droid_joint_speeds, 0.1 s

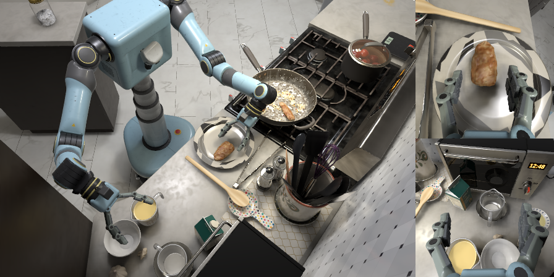R joints 56 50 80 62 -78 162, 660 -532 206, 84 17 -52, 21 -98 2, 104. L joints 70 -15 45 40 -102 117, 635 -73 44, -9 -71 -70, -99 1 12, 74. Torso joints 356. Camera 965 -594 1036, -35 41 -85, 76 65 0

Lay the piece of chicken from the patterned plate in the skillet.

[0.00, -0.01, -0.01, -0.01, 0.00, -0.01, 0.00, -0.03, -0.09, -0.18, -0.08, 0.20, -0.08, 0.29, 0.000]
